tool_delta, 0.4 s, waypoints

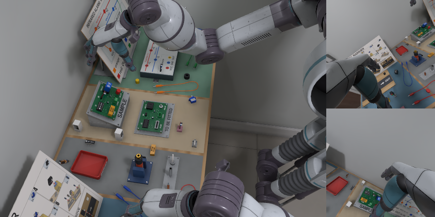R -172 761 821, 0 100 0, -97 0 23, 119, tips 21 -14 152, 30 130 154, 6 130 155. L -1 834 328, 0 100 0, 97 0 -23, 119, tips 21 13 152, 30 -130 154, 6 -130 154. Base. Camera 1091, 0 77 64, 100 0 0

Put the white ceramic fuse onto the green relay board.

R500500500 L500500500 B497557500
